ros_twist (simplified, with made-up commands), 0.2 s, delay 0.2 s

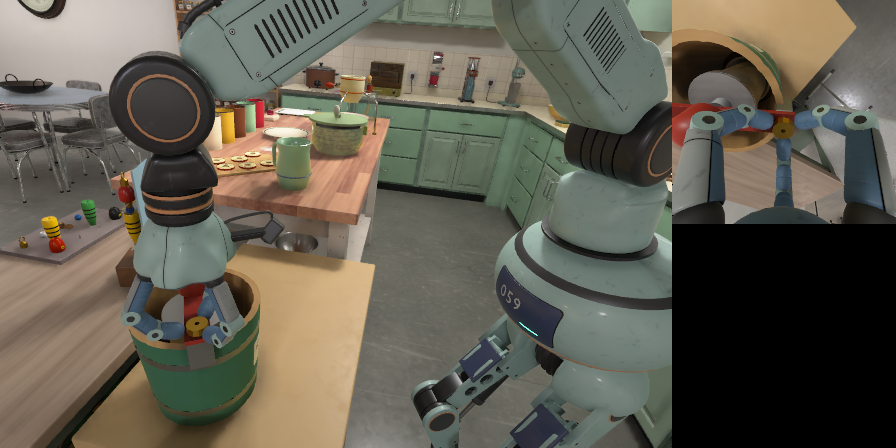R 593 58 887, 0 -1 -100, 35 94 0, 27, tips 0 -22 132, 19 11 132, -19 11 132. Base. Camera 546 390 1189, -28 -85 -45, -96 28 7

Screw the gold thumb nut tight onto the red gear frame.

twist: {linear: {x: 0.002, y: 0.004, z: 0.001}, angular: {x: -0.01, y: -0.04, z: -2.22}}
gripper: {position: 0.018}
thumb: {thumb_x: 0.000, thumb_y: 0.000, thumb_z: 0.000}
index: {index_x: -0.008, index_y: -0.006, index_z: 0.001}
middle: {middle_x: 0.000, middle_y: 0.000, middle_z: 0.000}
cmd_vel: {linear: {x: 0.000, y: 0.000}, angular: {z: 0.00}}
